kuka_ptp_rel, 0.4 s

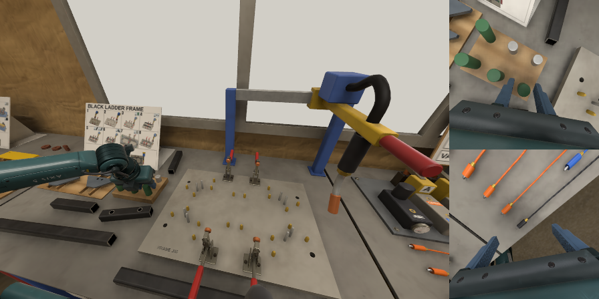R joints 103 126 -99 129 -95 95 -147, 192 -496 73, 1 0 -100, -50 -87 0, 110. L joints 101 79 -112 119 -116 66 -118, 450 376 52, 40 10 -91, 26 -97 1, 40. Torso joints 379. Base. Camera 117 17 466, 83 16 -54, 19 -98 0

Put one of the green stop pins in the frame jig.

L: PTP_REL {A1 -1.11, A2 -0.31, A3 -0.39, A4 -0.45, A5 -0.90, A6 -1.04, A7 0.52}
L: GRIP(13.4)
